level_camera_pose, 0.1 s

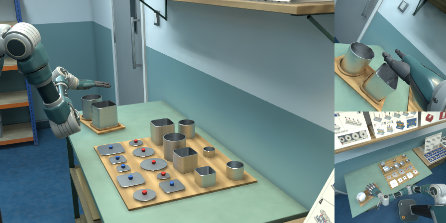R -365 536 1816, 27 92 27, 63 -38 68, 49, tips 69 86 88, 34 145 94, 6 155 100, -23 144 98, -49 121 86. Base. Camera 1510, -1 32 95, 100 2 0
R409634704527592527563462568049t500500500i500500500m500500500r500500500l500500500 B500500500

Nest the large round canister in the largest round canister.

R409634704527592527563462568048t499502499i500500499m500501499r500498503l500499500
